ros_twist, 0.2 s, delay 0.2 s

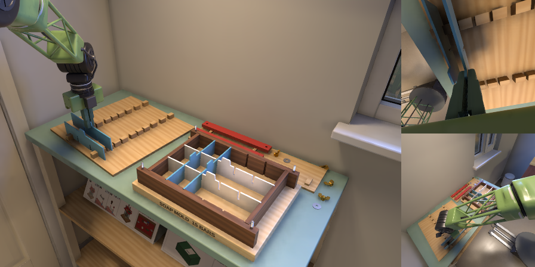R 982 326 70, 0 0 -100, 92 -39 0, 3. Base. Camera 256 -281 632, 80 24 -55, 31 -95 3

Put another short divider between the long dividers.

twist: {linear: {x: -0.032, y: -0.175, z: 0.140}, angular: {x: 0.00, y: -0.02, z: -0.54}}
gripper: {position: 0.000}
cmd_vel: {linear: {x: 0.000, y: 0.000}, angular: {z: 0.00}}
